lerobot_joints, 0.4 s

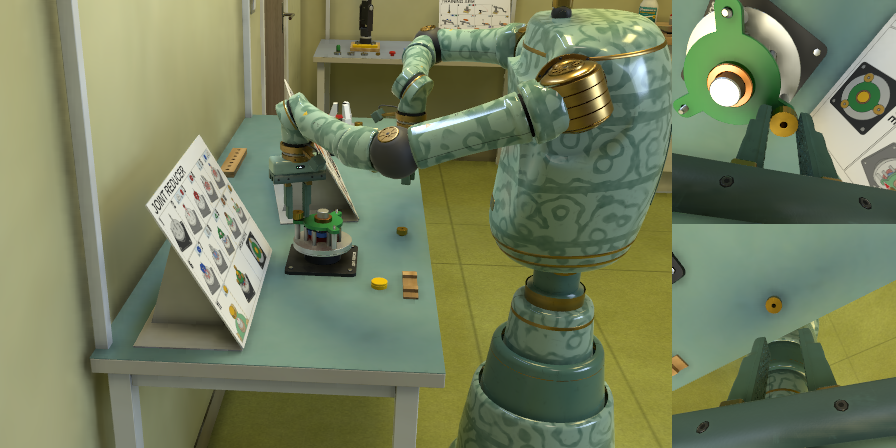R joints 89 45 -101 132 -134 99 -109, 330 -161 960, 0 -1 -100, -22 -98 1, 29. L joints 72 3 -67 58 98 -116 -158, 556 29 934, 0 -1 -100, 91 42 -1, 25. Torso joints 368. Base. Camera 307 1572 1538, 10 -92 -37, -99 -11 2
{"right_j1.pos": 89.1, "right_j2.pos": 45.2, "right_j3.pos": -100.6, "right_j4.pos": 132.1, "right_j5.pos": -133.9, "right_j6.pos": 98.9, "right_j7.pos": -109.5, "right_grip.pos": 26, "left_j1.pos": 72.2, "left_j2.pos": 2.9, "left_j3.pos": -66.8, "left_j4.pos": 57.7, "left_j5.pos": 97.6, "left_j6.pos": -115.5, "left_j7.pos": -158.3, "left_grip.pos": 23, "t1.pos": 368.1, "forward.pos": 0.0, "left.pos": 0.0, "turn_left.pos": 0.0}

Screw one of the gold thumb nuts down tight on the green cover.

{"right_j1.pos": 89.1, "right_j2.pos": 45.1, "right_j3.pos": -100.6, "right_j4.pos": 132.1, "right_j5.pos": -133.9, "right_j6.pos": 98.9, "right_j7.pos": -109.4, "right_grip.pos": 26, "left_j1.pos": 72.4, "left_j2.pos": 3.2, "left_j3.pos": -67.2, "left_j4.pos": 58.1, "left_j5.pos": 98.0, "left_j6.pos": -115.5, "left_j7.pos": -148.4, "left_grip.pos": 36, "t1.pos": 368.1, "forward.pos": 0.0, "left.pos": 0.0, "turn_left.pos": 0.0}
